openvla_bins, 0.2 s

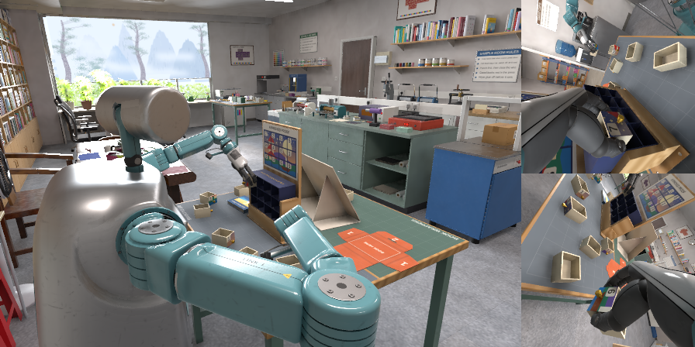R 141 256 821, 36 90 25, 12 -31 94, 48, tips 15 15 124, 21 78 125, 4 78 125. L -51 26 1345, 42 77 48, -49 -26 83, 48, tips 16 -15 124, 22 -78 126, 4 -78 126. Base. Camera 628, -3 -95 -30

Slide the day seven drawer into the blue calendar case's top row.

128 128 128 128 128 128 89 128 128 128 128 128 128 128 128 128 128 128 128 128 128 128 88 127 132 129 128 126 128 128 127 129 128 128 128
